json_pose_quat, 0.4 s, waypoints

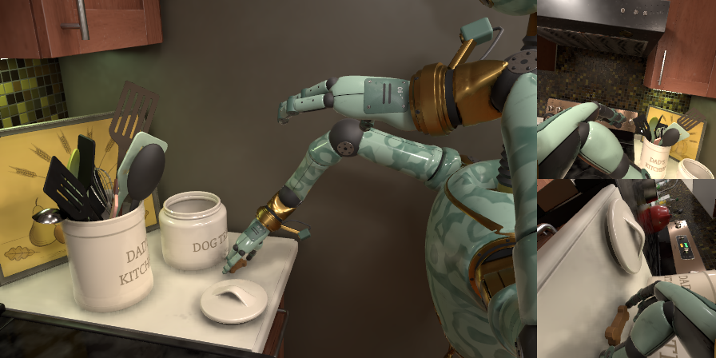R 527 -193 12, 44 -21 -88, 48 88 3, 44, tips 12 1 104, 13 77 105, 5 37 62. L 301 139 437, 49 -71 -50, -87 -43 -23, 81, tips 13 10 103, 18 -89 104, 3 -89 105. Camera 250 625 548, 22 -91 -36, -97 -24 -1
{"right": {"position": [0.527, -0.193, 0.012], "rotation": [0.245, 0.241, 0.938, -0.047], "gripper": 0.044, "thumb": [0.012, 0.001, 0.104], "index": [0.013, 0.077, 0.105], "middle": [0.005, 0.037, 0.062]}, "left": {"position": [0.301, 0.139, 0.437], "rotation": [0.171, 0.704, -0.504, 0.470], "gripper": 0.081, "thumb": [0.013, 0.010, 0.103], "index": [0.018, -0.089, 0.104], "middle": [0.003, -0.089, 0.105]}}

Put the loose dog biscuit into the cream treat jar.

{"right": {"position": [0.527, -0.194, 0.011], "rotation": [0.245, 0.241, 0.938, -0.046], "gripper": 0.034, "thumb": [0.013, 0.007, 0.104], "index": [0.012, 0.070, 0.105], "middle": [0.005, 0.037, 0.063]}, "left": {"position": [0.301, 0.138, 0.437], "rotation": [0.170, 0.704, -0.504, 0.470]}}
